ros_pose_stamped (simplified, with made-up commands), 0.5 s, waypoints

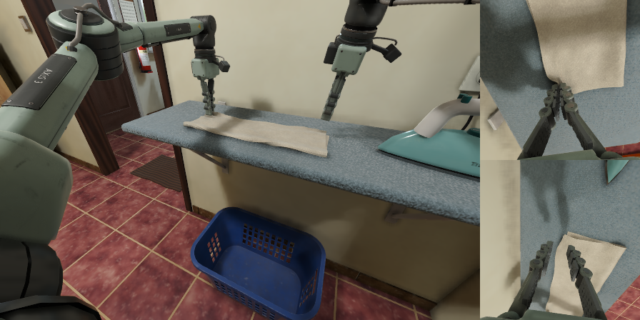R 697 132 936, 24 14 -96, -96 -12 -25, 30. L 640 510 886, 0 0 -100, -99 -13 0, 2. Camera 143 50 1090, 71 47 -53, 55 -83 0
right_pose: {position: {x: 0.6971, y: 0.1319, z: 0.9364}, orientation: {x: -0.746, y: 0.651, z: -0.043, w: 0.131}}
right_gripper: {position: 0.0305}
left_pose: {position: {x: 0.6396, y: 0.5098, z: 0.8862}, orientation: {x: -0.753, y: 0.659, z: 0.001, w: 0.001}}
left_gripper: {position: 0.0018}

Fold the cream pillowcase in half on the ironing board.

right_pose: {position: {x: 0.6971, y: 0.1318, z: 0.9364}, orientation: {x: -0.746, y: 0.651, z: -0.043, w: 0.131}}
left_pose: {position: {x: 0.6395, y: 0.5099, z: 0.8863}, orientation: {x: -0.752, y: 0.659, z: 0.000, w: 0.001}}
left_gripper: {position: 0.0169}
